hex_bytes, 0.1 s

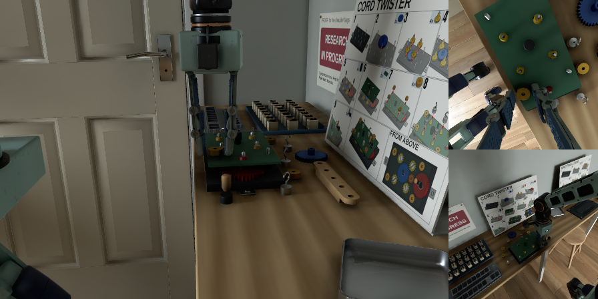R -21 193 657, 0 100 1, 99 0 -12, 34. Base. Camera 261, -1 30 95, 100 2 0

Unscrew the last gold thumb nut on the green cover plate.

8008008008097FFAB8C01800800800
